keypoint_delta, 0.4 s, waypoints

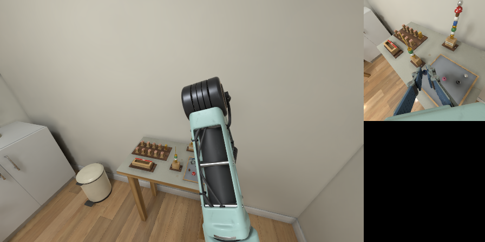R 68 622 570, -46 71 53, 76 0 65, 15. Base. Camera 754, 0 52 85, 100 0 0

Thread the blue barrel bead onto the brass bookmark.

R443436523503499505495499498 B500500500
